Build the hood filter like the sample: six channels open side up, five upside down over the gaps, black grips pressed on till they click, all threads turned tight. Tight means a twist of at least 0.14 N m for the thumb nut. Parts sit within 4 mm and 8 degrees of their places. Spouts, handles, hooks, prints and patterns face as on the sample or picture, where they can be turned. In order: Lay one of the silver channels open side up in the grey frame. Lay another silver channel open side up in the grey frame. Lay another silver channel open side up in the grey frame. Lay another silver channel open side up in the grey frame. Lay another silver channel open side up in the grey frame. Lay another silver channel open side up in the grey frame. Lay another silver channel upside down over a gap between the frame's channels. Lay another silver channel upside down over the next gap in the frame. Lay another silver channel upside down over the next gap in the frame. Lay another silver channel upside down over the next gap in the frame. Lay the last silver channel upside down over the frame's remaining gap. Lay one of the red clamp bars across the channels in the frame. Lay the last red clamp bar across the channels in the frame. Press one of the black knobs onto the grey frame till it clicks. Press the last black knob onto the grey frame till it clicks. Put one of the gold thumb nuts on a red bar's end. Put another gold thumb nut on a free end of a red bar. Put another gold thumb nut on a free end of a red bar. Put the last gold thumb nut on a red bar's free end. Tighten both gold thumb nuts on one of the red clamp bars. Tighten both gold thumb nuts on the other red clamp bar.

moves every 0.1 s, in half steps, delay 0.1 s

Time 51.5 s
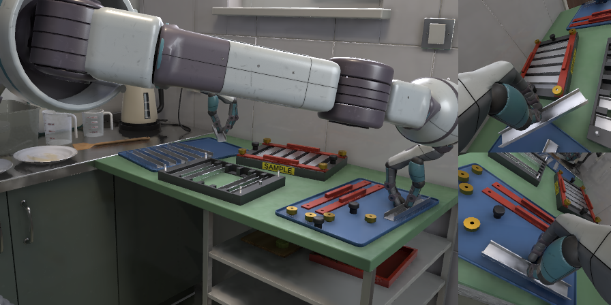C515 R614612548504600495430506571007t521545653i529572655m505571654e555530462 L495591652503600499401503490000t522451653i530434654m506433655e355523641

L495502387498540494500e491506498
L496500389498542494500e496508499
L495504387498542494500e499516498
L496502389498542492500e506514498
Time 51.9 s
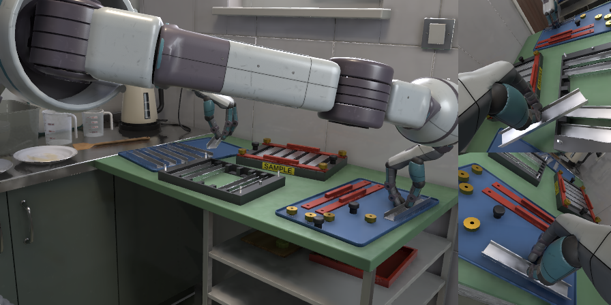C515 R614612548504600495430506571007t521544653i529572655m505571654e555530462 L494591629507600498402507518000t522451653i530434654m506433655e353525641

Rt501500500 L496500389498542492500
L494504390498540492500
L496506389498540494500
L498512397500538494500
